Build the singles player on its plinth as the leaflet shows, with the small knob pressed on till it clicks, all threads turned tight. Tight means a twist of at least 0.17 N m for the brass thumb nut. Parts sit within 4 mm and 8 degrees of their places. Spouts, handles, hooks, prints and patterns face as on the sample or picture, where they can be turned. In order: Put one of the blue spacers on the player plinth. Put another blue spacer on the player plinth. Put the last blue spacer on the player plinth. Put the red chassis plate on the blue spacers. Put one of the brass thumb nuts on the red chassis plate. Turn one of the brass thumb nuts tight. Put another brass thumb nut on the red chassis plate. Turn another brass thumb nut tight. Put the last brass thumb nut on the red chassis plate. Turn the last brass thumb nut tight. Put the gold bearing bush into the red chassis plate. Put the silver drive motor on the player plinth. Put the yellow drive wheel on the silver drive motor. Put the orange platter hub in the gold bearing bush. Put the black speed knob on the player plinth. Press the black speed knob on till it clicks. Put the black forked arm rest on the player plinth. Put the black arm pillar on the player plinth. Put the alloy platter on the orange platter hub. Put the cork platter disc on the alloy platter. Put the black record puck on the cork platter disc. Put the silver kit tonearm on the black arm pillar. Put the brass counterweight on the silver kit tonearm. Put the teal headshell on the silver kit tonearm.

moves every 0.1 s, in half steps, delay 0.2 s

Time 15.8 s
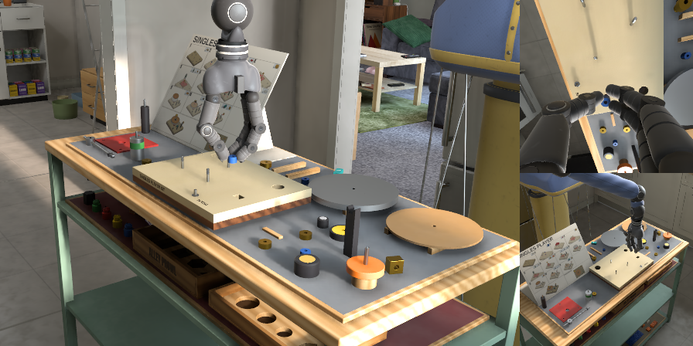C519 R487588542500600501592500539005t500484676i515508677m485515678e488448636

R463518534e490520526
R484522515e496520501
R498516502
R504506499
hold
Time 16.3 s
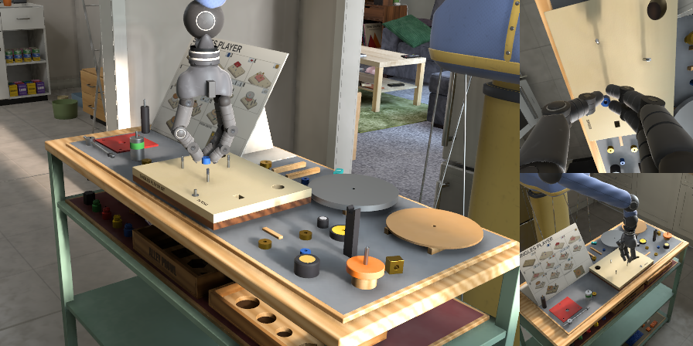C519 R476594552500600501592499539005t500484676i515508677m485515678e483454647

hold
hold
hold
hold
hold
hold
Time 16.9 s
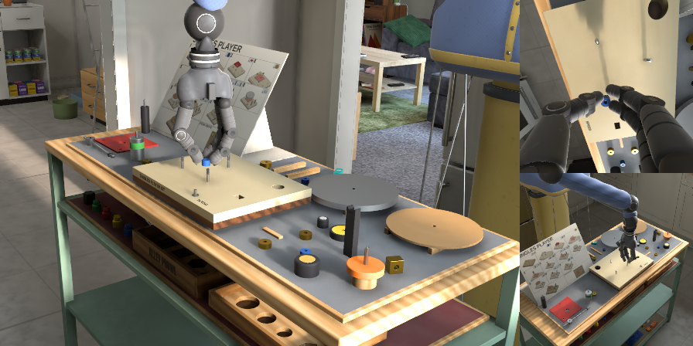C519 R476594552500600501592500539005t500484676i515508677m485515678e483454647

R504496499
hold
hold
Rt500504499m500492498
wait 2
R505506507
R508514513498500498500
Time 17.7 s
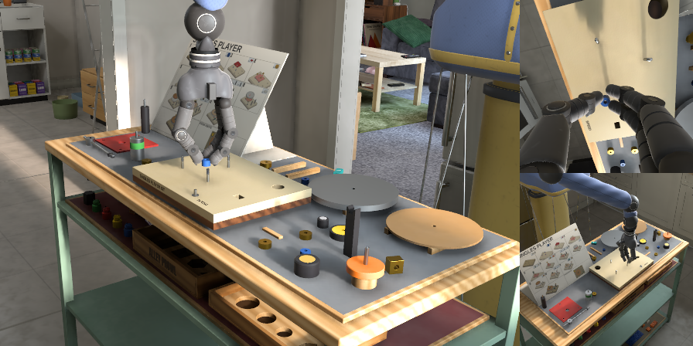C519 R476594552500600501592500539006t500483677i515508677m485514679e483454647

R507520509
R503520504
R502520500
R504522499
R504522499
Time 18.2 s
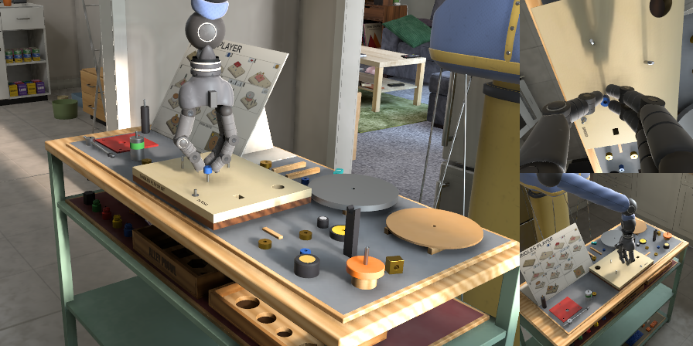C519 R476599554501600500592499539006t500483677i515508677m485514679e483457649

R502518500
R502510500
hold
hold
Rt500503499m500496498
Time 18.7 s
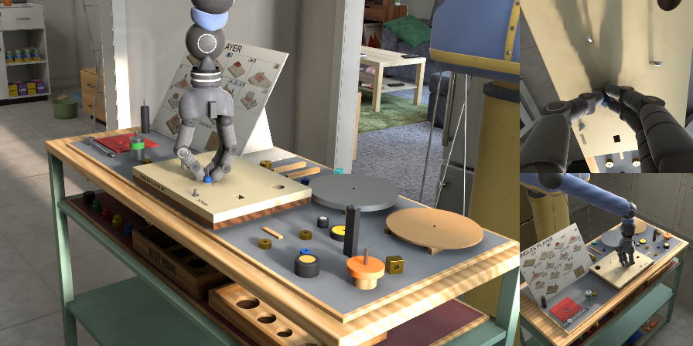C519 R476604554501600500592499539005t500483677i515508677m485514679e482460648

Rt500501500m500499500
Rt500498500i500502500m500501500
Rt500496500i500503500m500503500
Rt500495500i500505500m500504500
Rt500493500i500509500m500508500
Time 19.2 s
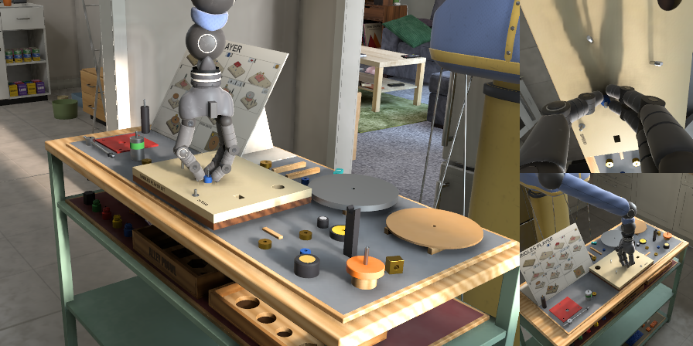C519 R476604554501600500592499539007t500483677i515509677m485515679e482461648

Rt500492501i500509501
Rt500493501i500507501m500507500
Rt500494501i500504501
Rt500495501
Rt500500501i500500501m500499500
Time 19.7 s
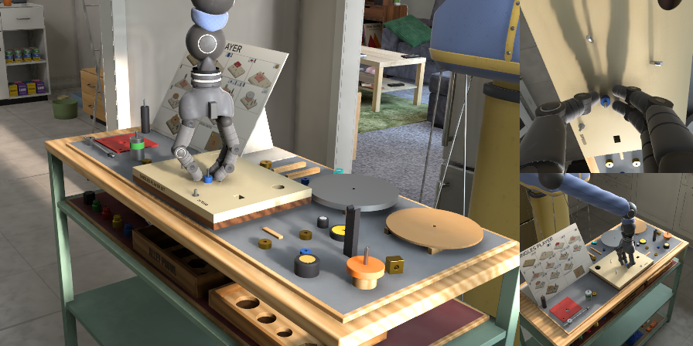C519 R477604554501600500592499539021t500477676i515519677m485522678e482461648

R502498502t500506499i500496499m500494499
R502488502t500512496i500491497m500490497
R504468501t500514495i500490497m500489497
R504438499t500496502i500505502m500503502e505466503
R506412501m500506503e507450507
R526420510500496500500i500508502
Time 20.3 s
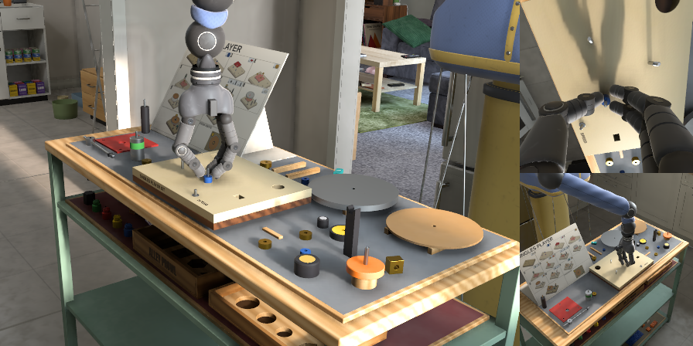C519 R476601554501600500592499539005t500487673i515513675m485515675e482459649

R559454525502488500500
R578488534502482500500
R589510539502480500500m500501500e497500519
R591522541500480500500e497504517
R591524541500480500500e496510513
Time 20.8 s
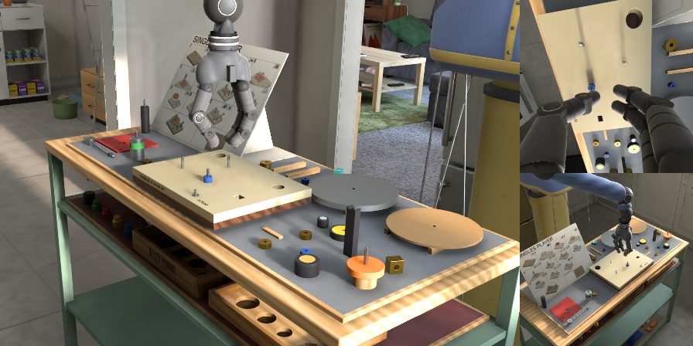C519 R487587559500600500589500546020t500478677i515521678m485520678e483449655

R592524543502480500500e497512505
R592524545502480500500e496514503
R592526543502480498500e491538509
R592528543502480498500e486558516
R575538537502484500500
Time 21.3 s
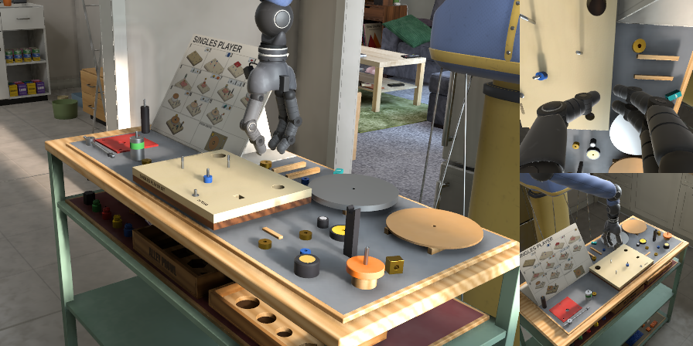C519 R509593569499600500579500561020t500478677i515521678m485521678e482450658

R550548523500490500500
R528546510
R512534502500498500500
R504518499
hold
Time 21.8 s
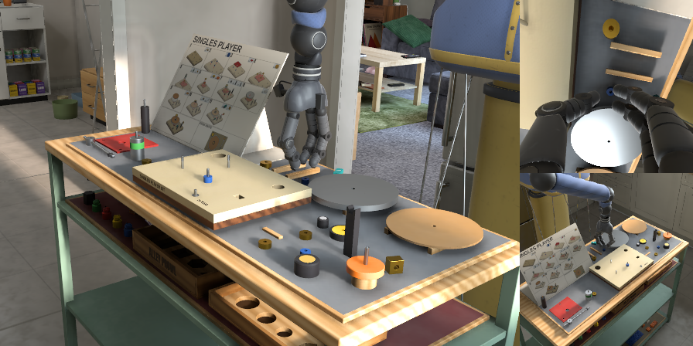C519 R527605579500600501570500571021t500478677i515521678m485521678e480462657

hold
hold
hold
hold
R506512501
